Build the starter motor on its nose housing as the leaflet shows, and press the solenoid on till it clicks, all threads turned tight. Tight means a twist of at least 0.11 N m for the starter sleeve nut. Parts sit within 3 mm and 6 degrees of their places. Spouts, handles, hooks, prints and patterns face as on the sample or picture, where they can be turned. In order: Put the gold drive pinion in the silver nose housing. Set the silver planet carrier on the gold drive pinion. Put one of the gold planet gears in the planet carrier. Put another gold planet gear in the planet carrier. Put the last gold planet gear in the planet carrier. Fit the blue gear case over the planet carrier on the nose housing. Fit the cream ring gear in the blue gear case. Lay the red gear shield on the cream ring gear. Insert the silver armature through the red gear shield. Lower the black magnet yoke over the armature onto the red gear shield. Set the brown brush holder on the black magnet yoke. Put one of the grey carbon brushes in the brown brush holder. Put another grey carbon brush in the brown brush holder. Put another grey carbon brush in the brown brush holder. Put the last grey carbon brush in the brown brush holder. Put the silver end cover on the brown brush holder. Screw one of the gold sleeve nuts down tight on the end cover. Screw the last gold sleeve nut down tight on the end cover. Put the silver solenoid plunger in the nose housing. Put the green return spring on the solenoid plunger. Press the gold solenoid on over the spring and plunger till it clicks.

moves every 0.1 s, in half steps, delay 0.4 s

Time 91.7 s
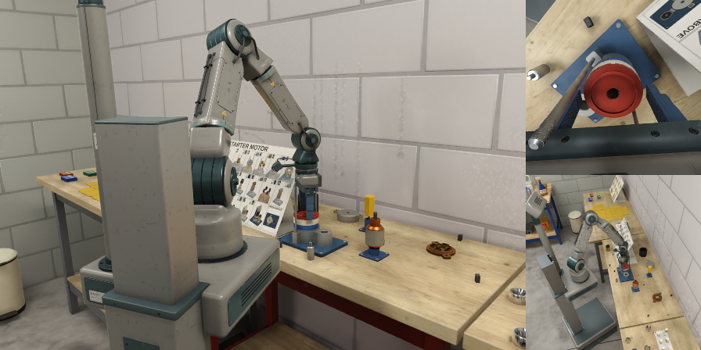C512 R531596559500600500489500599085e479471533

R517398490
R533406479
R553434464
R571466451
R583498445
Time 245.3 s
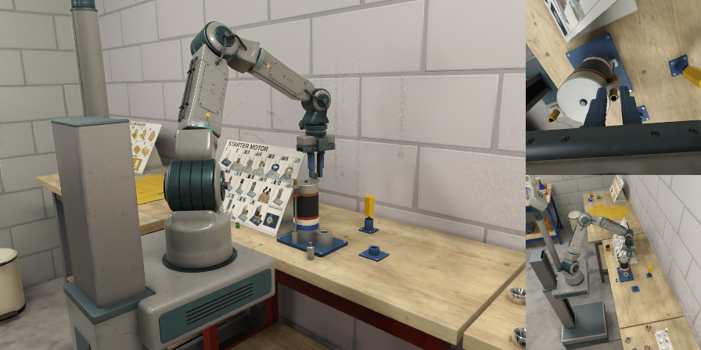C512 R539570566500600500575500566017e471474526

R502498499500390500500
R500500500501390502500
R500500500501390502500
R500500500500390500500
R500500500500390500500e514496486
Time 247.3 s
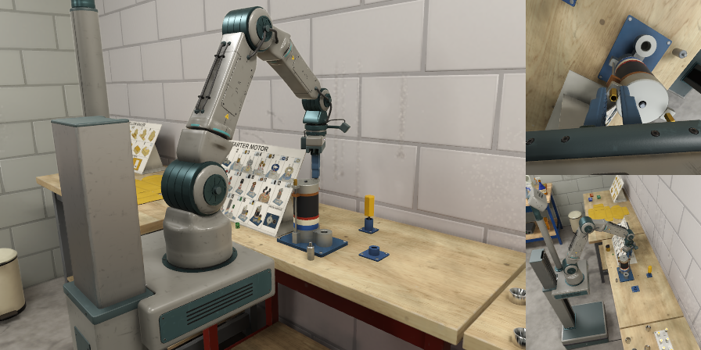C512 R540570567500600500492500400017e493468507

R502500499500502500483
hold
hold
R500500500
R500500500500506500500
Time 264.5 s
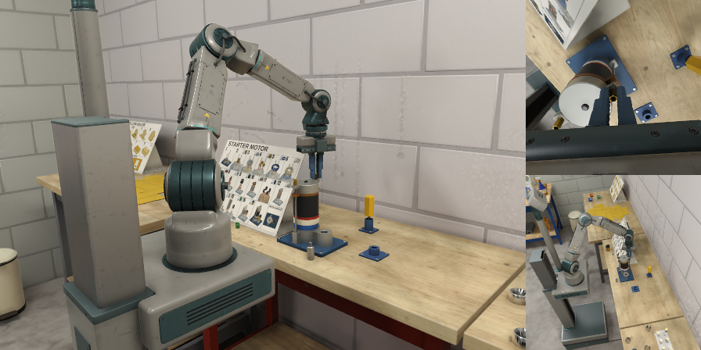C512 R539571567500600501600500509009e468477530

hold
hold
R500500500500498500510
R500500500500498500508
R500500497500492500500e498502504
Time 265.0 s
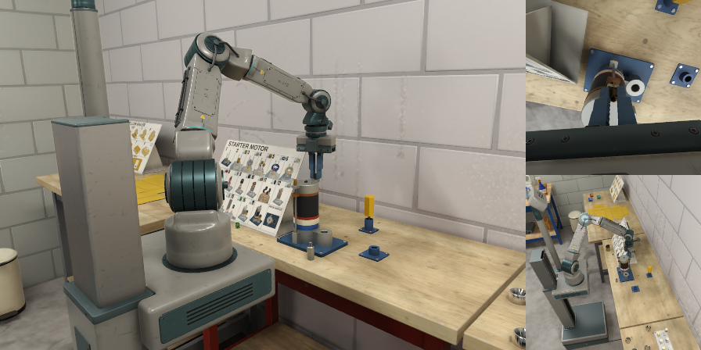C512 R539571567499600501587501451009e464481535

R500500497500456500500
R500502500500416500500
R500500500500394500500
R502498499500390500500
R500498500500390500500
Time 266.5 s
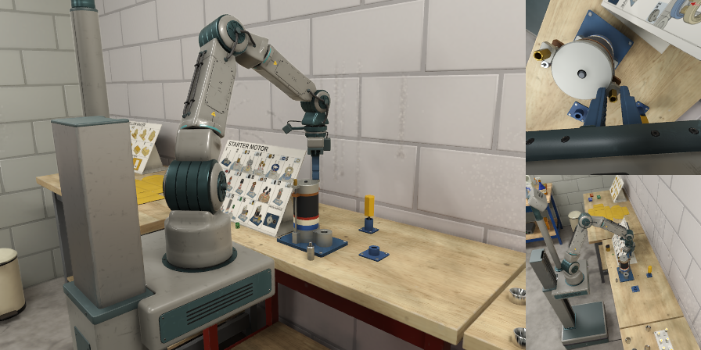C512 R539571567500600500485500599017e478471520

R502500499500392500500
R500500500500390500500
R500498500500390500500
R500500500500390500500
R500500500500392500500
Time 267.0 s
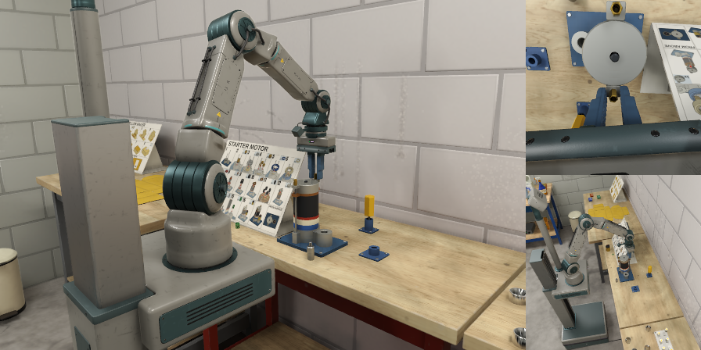C512 R539571567500600500409500541017e483469515

R499500498501392502500
R499500498501390502500e513498487
R500500500500390500500
R500500500502390499500
R500500500502390499500
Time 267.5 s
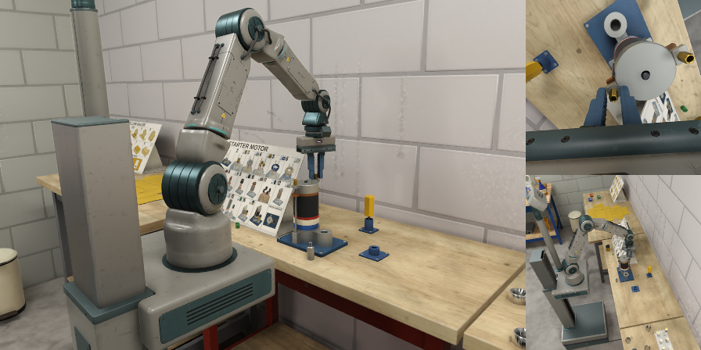C512 R539571567499600500417500445017e489468510

R502498499500398500500
R500498500500434500500
R500500500
hold
hold
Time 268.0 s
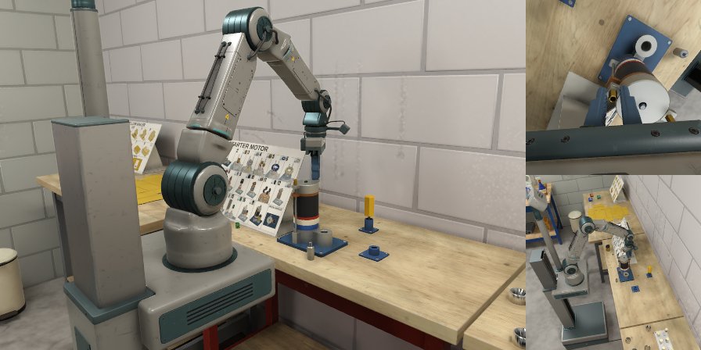C512 R539571567500600500497500400017e493468507

R500500500500500500483
R500500500
hold
R500500500
R500500500500508500500
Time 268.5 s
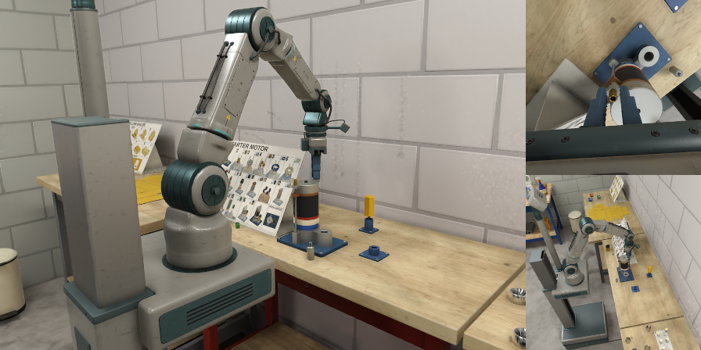C512 R539571567500600500502500400009e493468506

R500500500500544500500
R500500500500584500500
R500500500500606500500
R500500500500610500500
R500500500500608500500
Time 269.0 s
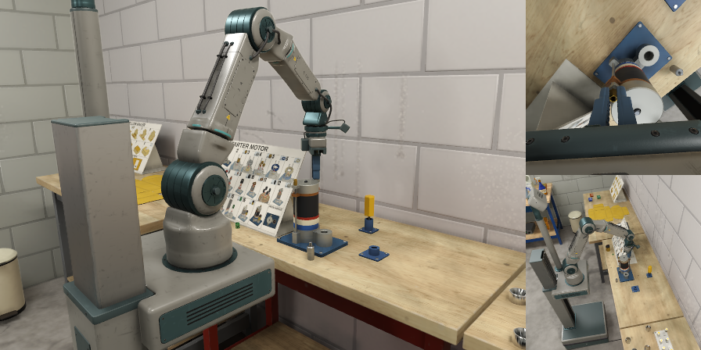C512 R539571567500600500481500402009e493468507

R500500500498608501500e478502520
R500500500498608501500
R500500500500610500500
R500500500500610500500
R500500500500608500500
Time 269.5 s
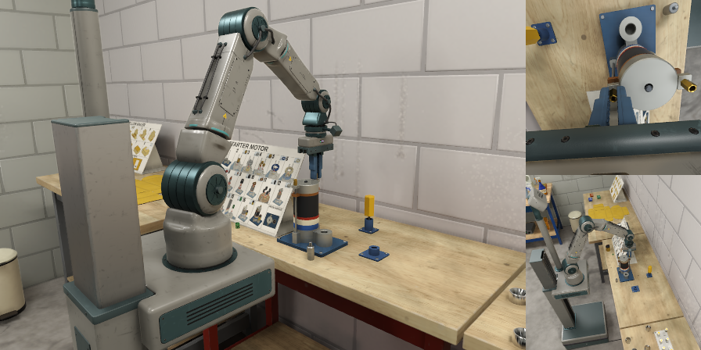C512 R539571567500600500407500463009e488468511

R500500500500608500500
R500500500498608501500
R500500500498610501500
R500500500500610500500e476508524
R500502500500608500500
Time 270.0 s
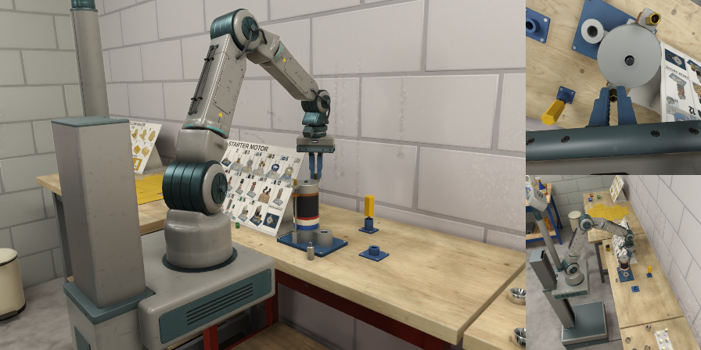C512 R539571567500600501419500558009e483469515

R500502500500608500500
R500502500500610500500
R500502500500610500500
R500502500500608500500
R500502500500608500500e474516528
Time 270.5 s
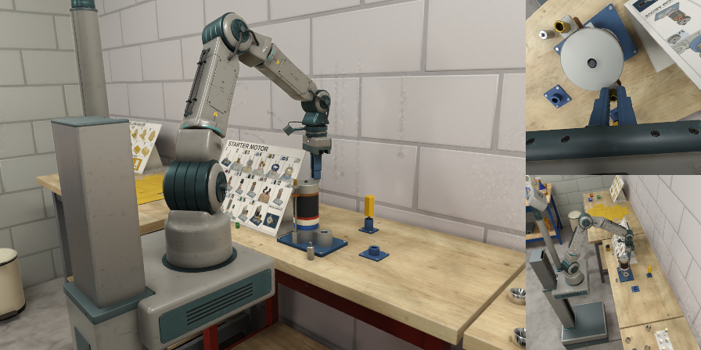C512 R539571567500600500505500600009e478471520

R500502500500610500500
R500502500500604500500
R500500500500566500500
R500500500500526500500
hold
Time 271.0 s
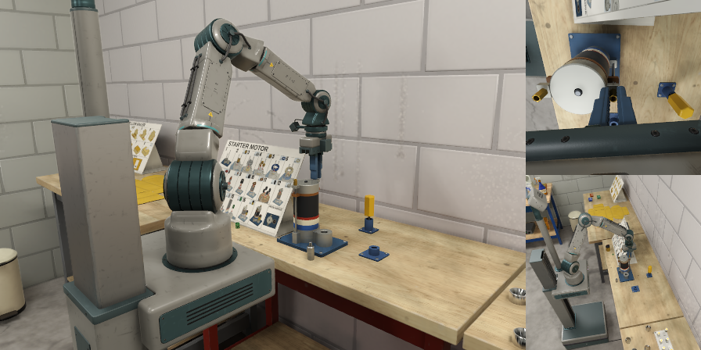C512 R539571567500600501586500551009e471474527

hold
R500500497500502500512
hold
R500500500
hold
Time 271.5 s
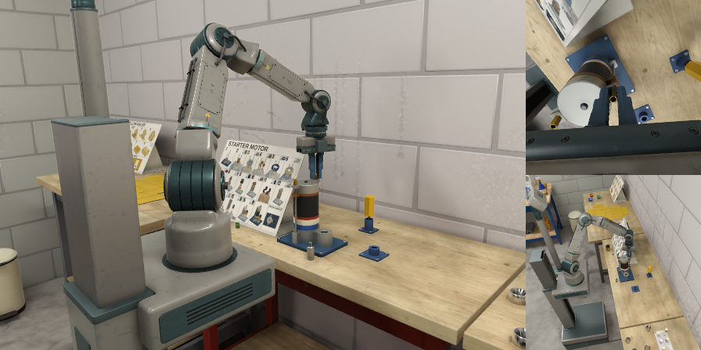C512 R539571567500600501594500534011e470475529

hold
R500490500
R500476497
R498456497500496500500
R492442493500494500500
R482444484500486500500
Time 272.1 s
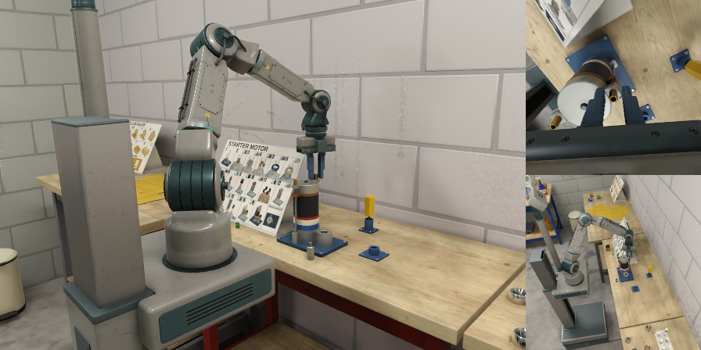C512 R539571567500600501594500533022e469475528

R472454474500476500500
R465472466498468501500
R460486463498466501500
R459502461500464500500
R456512461500464500500
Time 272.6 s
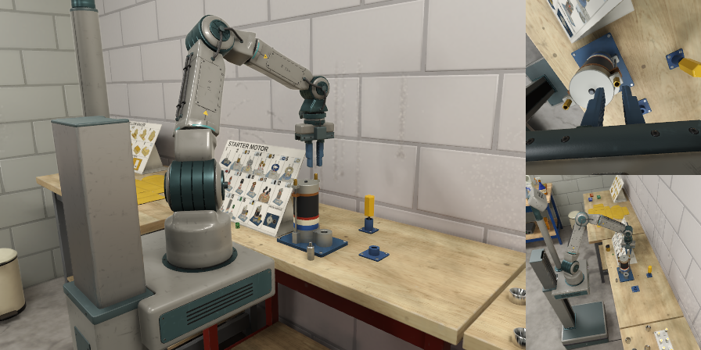C512 R536558563500600501590500543022e466469519

R461526464498468501500
R468540469498474501500
R479550481500482500500
R488550489500490500500e496508521
R496540495e497510525
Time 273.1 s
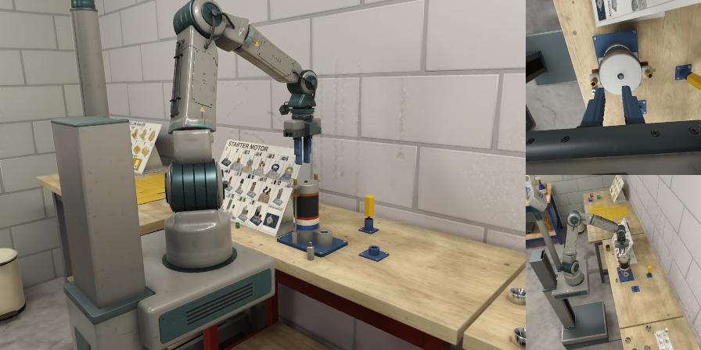C512 R525559553500600500573500569022e464461505

R498526501
R500512500
hold
R500500500
hold
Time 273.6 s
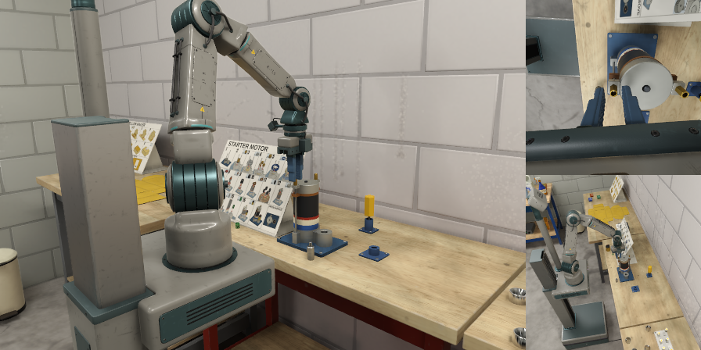C512 R522570551500600500566500575022e464463508

R502500499500500500478
hold
hold
hold
R500500500500504500500
R500500500500528500500
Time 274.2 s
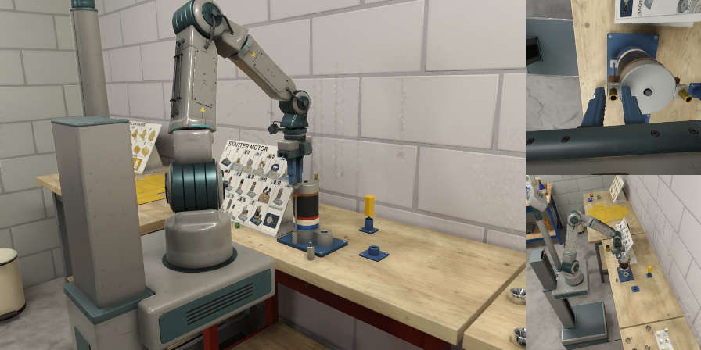C512 R522571551500600500566500575009e464463508

R500500500500556500500
R500500500500570500500
R500500500500568500500
R500500500500544500500
R500500500500518500500
hold
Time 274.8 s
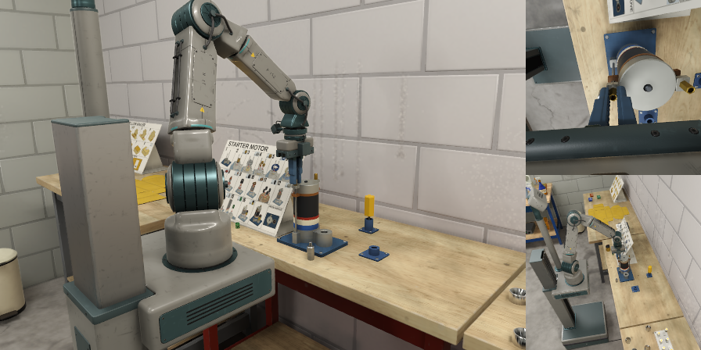C512 R522571551499600500583500555009e462464510

hold
R500500500500500500512
hold
hold
hold
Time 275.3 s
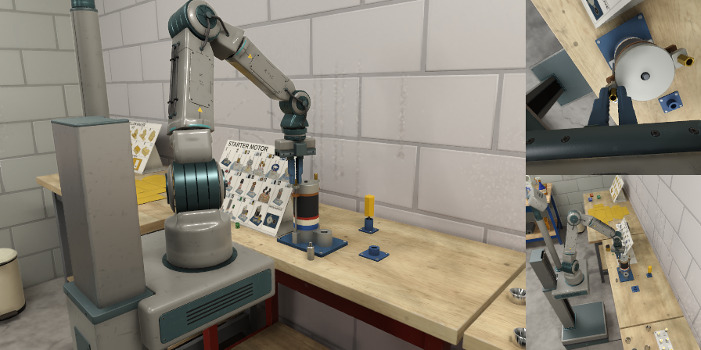C512 R522571551499600500595500532010e461464511

R500500500500478500500
R500500500500436500500
R502498499500404500500
R502498499500394500500
R500500500500394500500e516494485
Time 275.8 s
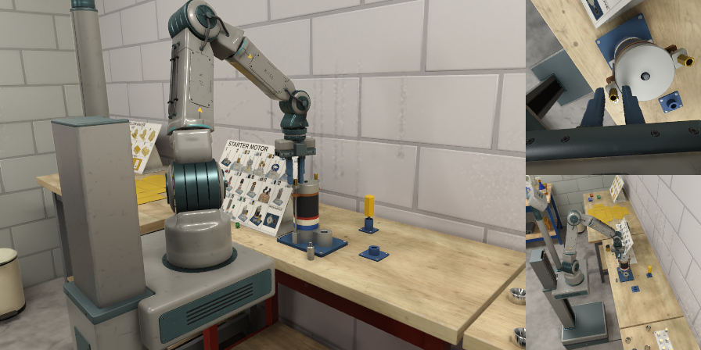C512 R522571551499600500593500538022e461464511

R500500500500394500500
R500500500500394500500
R502500499500394500500
R499500498500394500500
R498500501500394500500
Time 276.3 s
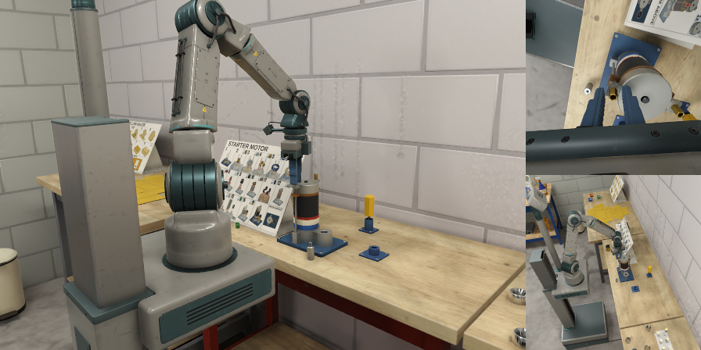C512 R522571551500600500516500599022e466462506

R500500500500394500500
R502500499500394500500
R500500500500416500500
R500500500500458500500
hold
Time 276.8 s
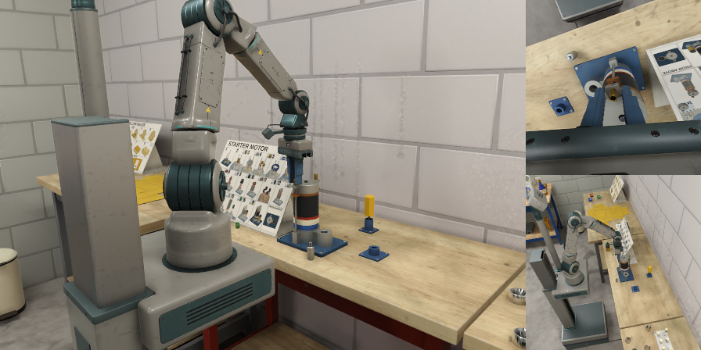C512 R522571551500600500434500575022e471461501

hold
R500486500500500500514
R499472498
R501460492503498500500
R506458482506492498500
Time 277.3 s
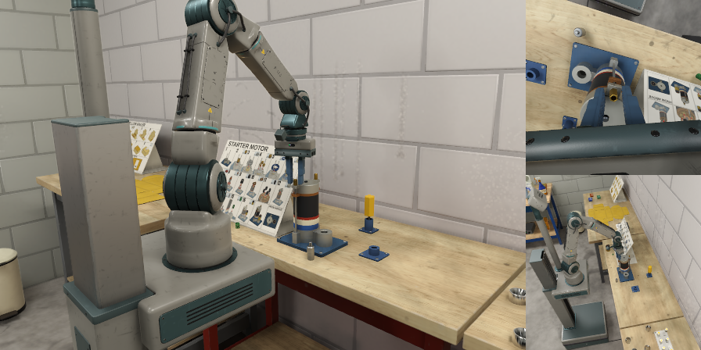C512 R522571551500600500411500545022e472460500

R513476464512484496500
R517504451518478493500
R520530441522474493500
R520550438524472491500
R518566442522472493500
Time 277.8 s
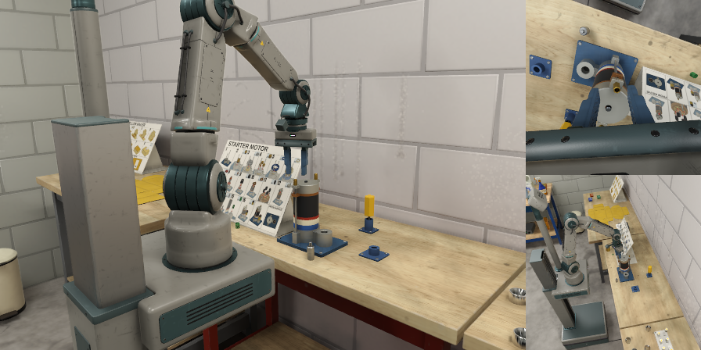C512 R523563547502600505408499540036e471458491

R516574449519474495500
R514584456517478496500
R511590463513482497500
R509588473509488498500
R503578485507492499500
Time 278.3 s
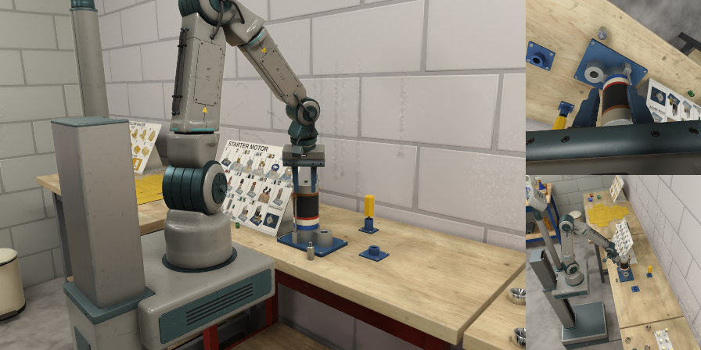C512 R528577532504597526401499517036e474457485

R499558493
R500536497502498499500
R500518500
hold
hold
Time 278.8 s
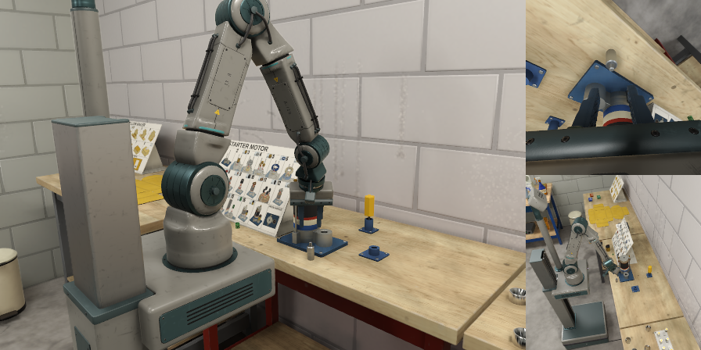C512 R530598526502594534400500507036e492463495

R500500500
hold
R500502500
R500508500
R502518499
R503534500
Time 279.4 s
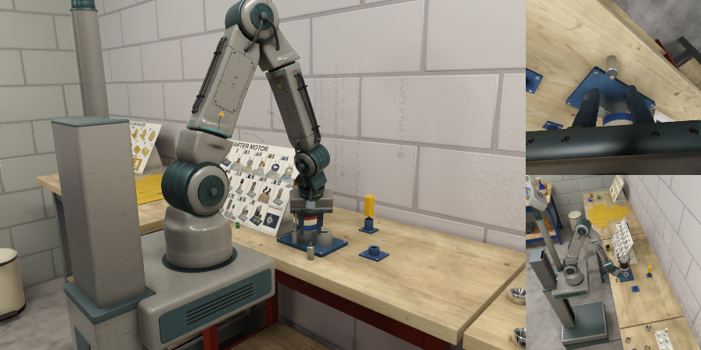C512 R530600526502594534400500506036e494465496

R501542502
R500542500
R500534500
R500524500
R500516500
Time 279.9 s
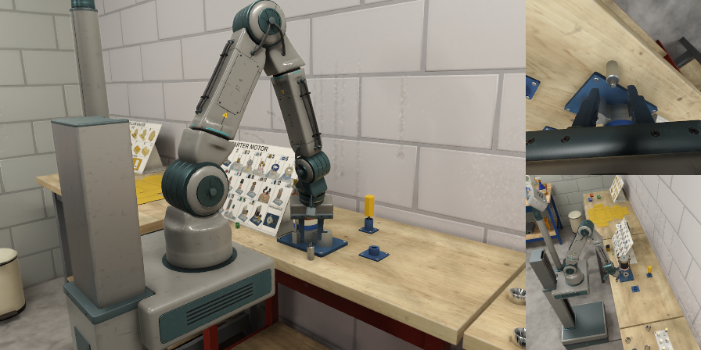C512 R530608526502594534400500507036e501468499

hold
hold
R500500500500500500464
hold
hold
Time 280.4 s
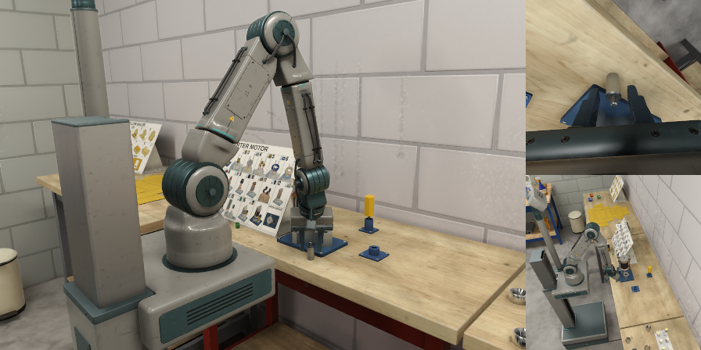C512 R530612526502594534400500507036e506473503

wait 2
R499492498
R499480498
R504458505500496500500
R508436514502492499500
R518424529502484499500
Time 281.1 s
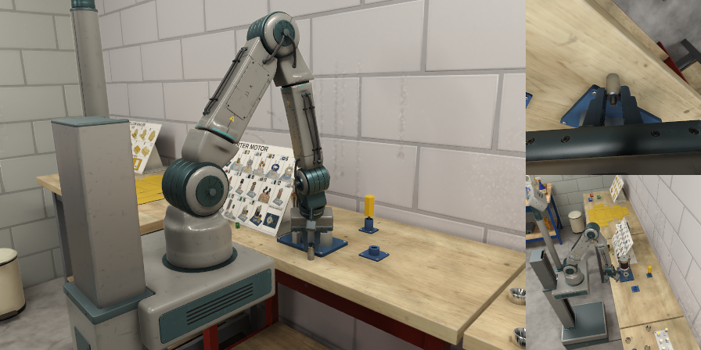C512 R530612526502594534400500506019e505472502

R526422546500474500500
R535434557498468501500
R537452560498466501500
R534474555500466500500e511516533
R529496549501470502500
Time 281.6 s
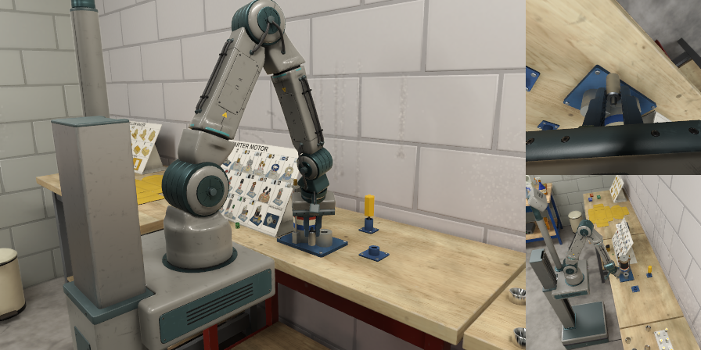C512 R533598530500594535400501498019e493464497

R521518537501478502500
R515536522502488499500
R507538509502494499500
R502530503
R501516502
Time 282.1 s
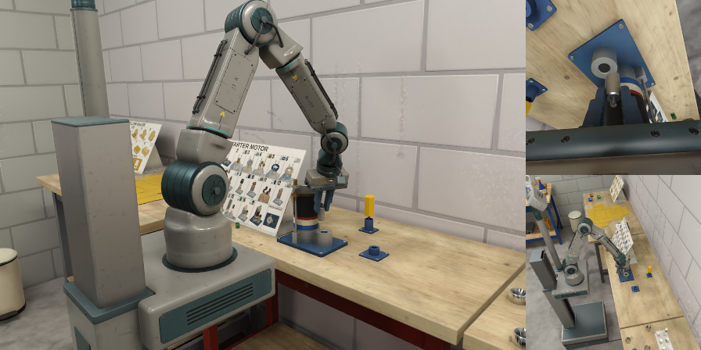C512 R541591545488594532405499468019e496468504

R500506500
hold
hold
hold
R500502500
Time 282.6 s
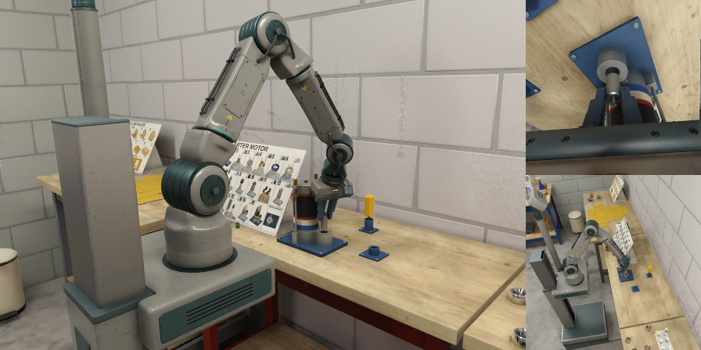C512 R543597546488594533406500465019e501472507

R500506500
R500508500500500497500
R500510500
R499510498
R499510498
R500508500
R500508500
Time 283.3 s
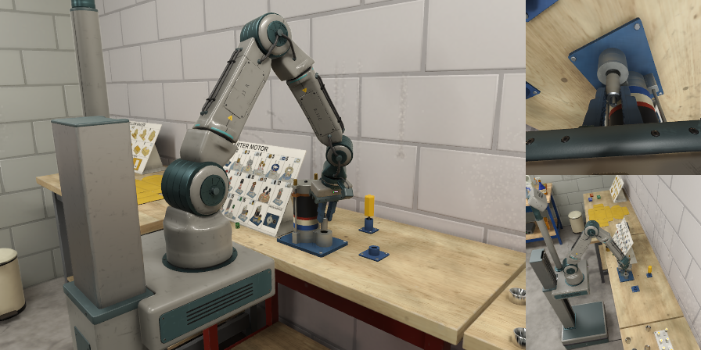C512 R543599546489594533406501465019e502473508

R500510500
R500510500
R500510500
R500510500
R500510500
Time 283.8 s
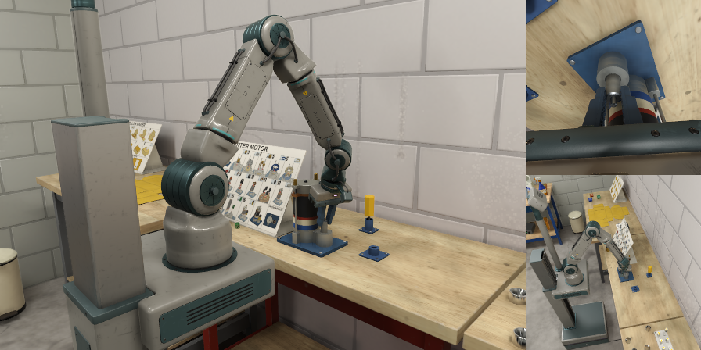C512 R543602546489594533406501465019e504474508

R500508500
R500508500
R500510500
R500508500
hold
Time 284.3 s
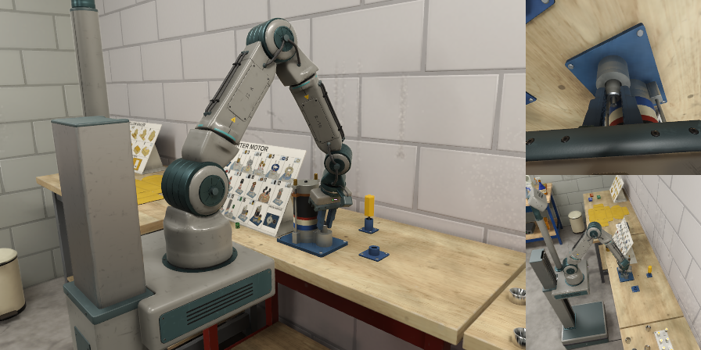C512 R543605546489594533406501465019e506475509

hold
R500500500
hold
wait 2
R500500500500500500510
R500500500500500500508
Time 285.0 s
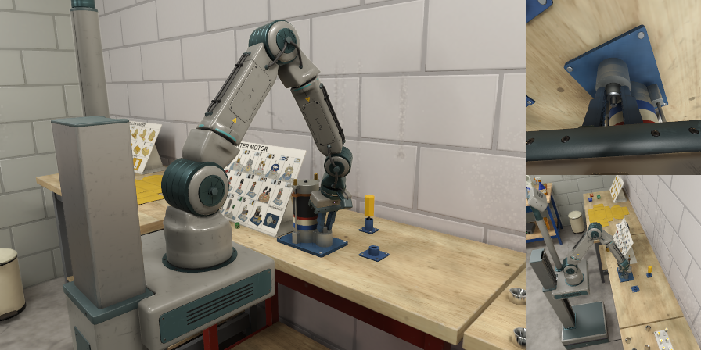C512 R543606546489594533406501465019e507476509

hold
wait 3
R500488500500500500505
R500472500
R499446498
R500422500
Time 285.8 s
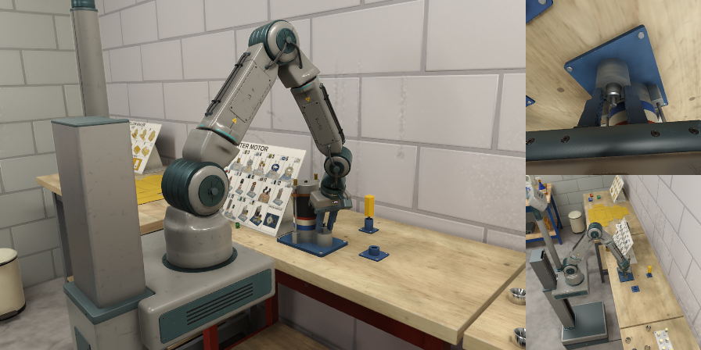C512 R543606546489594533406501465027e507476509

R500402500
R500394500
R500392500
R500398500
R498412504501502502500
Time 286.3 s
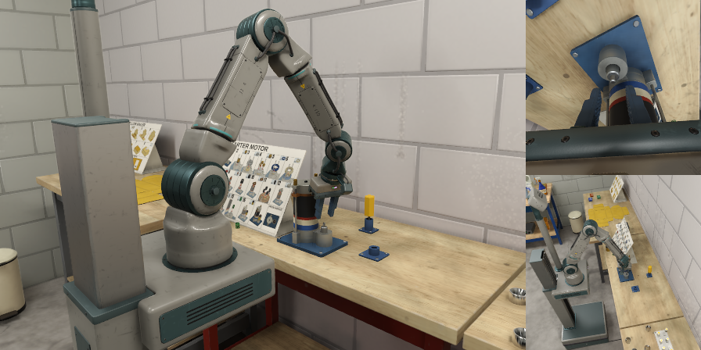C512 R542587546489594533406501465032e497468504

R489430509501506502500
R475450520498516501500
R458468531498524501500
R446486541500532500500
R441498545500536500500
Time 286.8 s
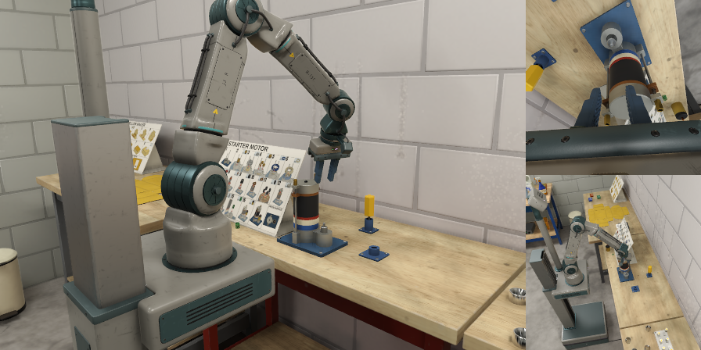C512 R542565547489594533406501467032e484460493

R438508547500538500500
R436514548500538500500
R436520548500538500500
R436522545500540500500
R436526545501540502500
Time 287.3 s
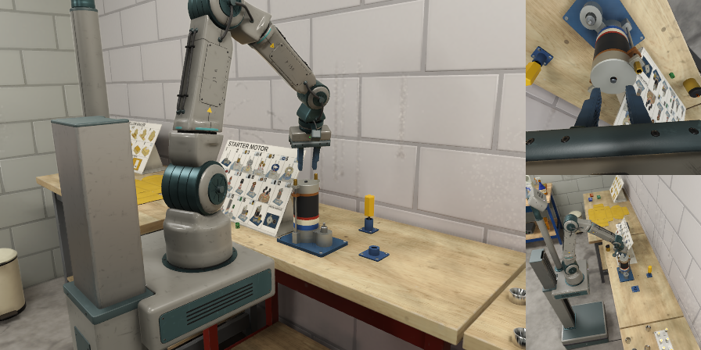C512 R526562559500594534400501499032e474458488

R436528545501538502500
R438532544500538500500
R438534544500540500500e460512550
R435538544500540500500
R435542544500538500500
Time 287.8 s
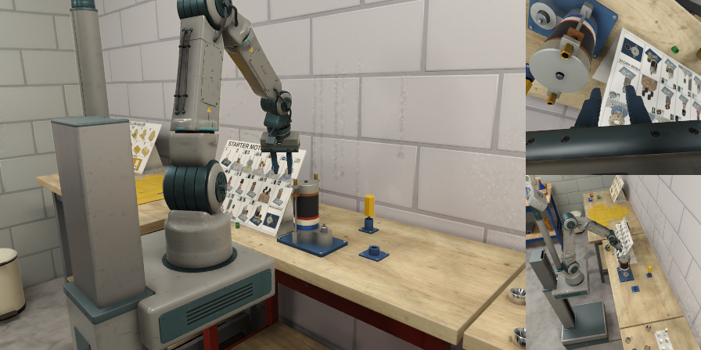C512 R511568570511594533405500530032e469458492

R436546545503538500500
R436550545503540500500
R437560543500540500500
R438568541500538500500
R445576536501534502500
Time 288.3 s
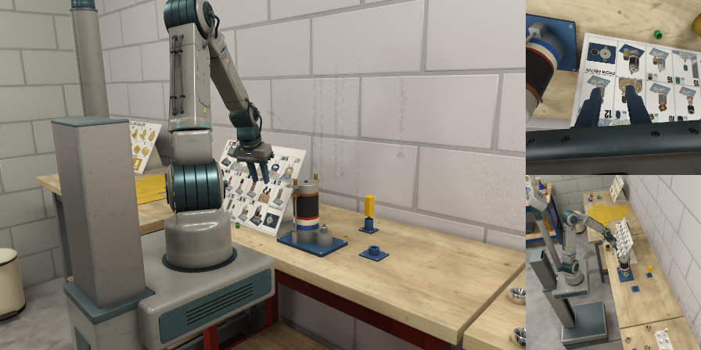C512 R494578582521594527421500561032e456463508

R452582530501528502500
R468576521500520500500
R482566512500510500500
R492546506501504502500
R498528501
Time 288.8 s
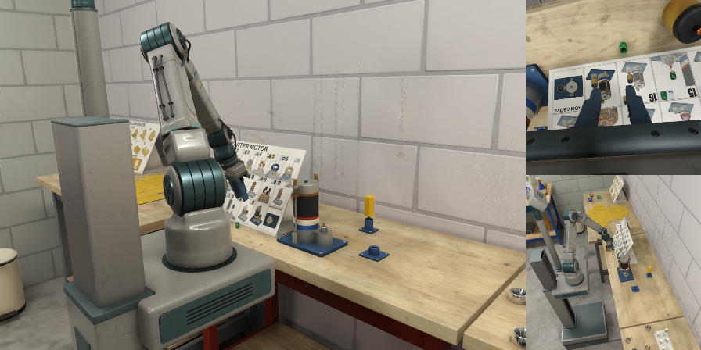C512 R479597592529594519445500583032e436478527

R500512500
R499504498500500500500
hold
hold
R500504500
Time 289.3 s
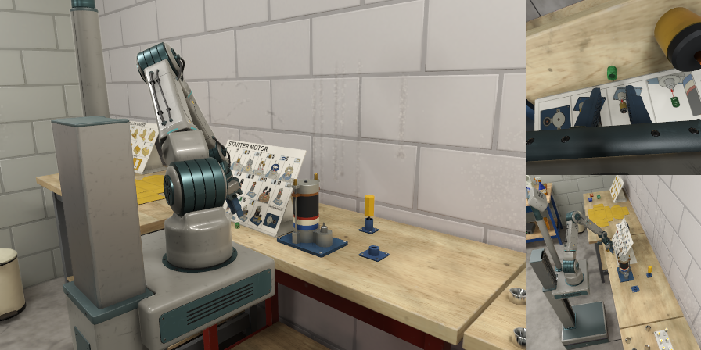C512 R476608594529594518449500586032e433485534

R499512498
R499524498
R500534497
R502534499
R502528499
R500518500
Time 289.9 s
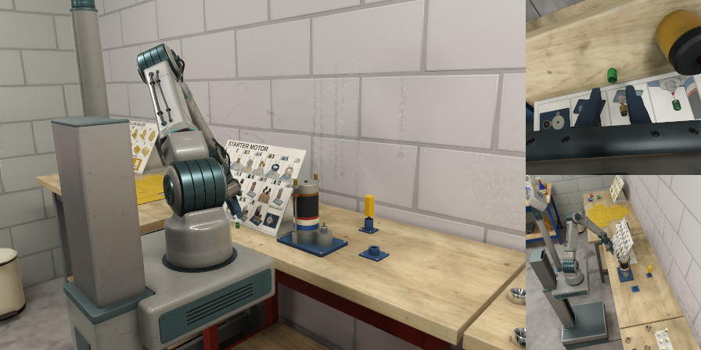C512 R476611594530594517449500586032e433487535

R500510500
R500504500
hold
R500500500
hold
